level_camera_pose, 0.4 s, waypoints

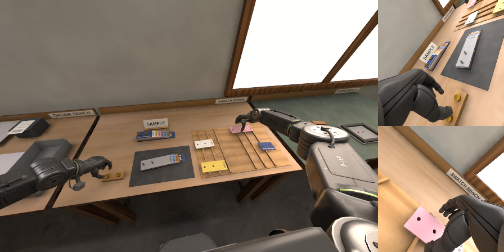R 328 580 581, -4 100 -1, -14 0 99, 62, tips 13 2 104, 18 76 105, 3 77 105, -11 77 102, -23 78 90. L -361 529 248, 0 100 0, -35 0 -94, 17, tips 13 -19 104, 13 -60 105, 5 -37 63, -8 -34 56, -18 -33 51. Base. Camera 624, 0 71 71, 100 0 0
R582645395496600499486500599062t500500500i500500500m500500500r500500500l500500500 L410632312500600500465500406017t500500500i500500500m500500500r500500500l500500500 B500500500

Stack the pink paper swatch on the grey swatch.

R582652396496600500486500599062 Lm499500500
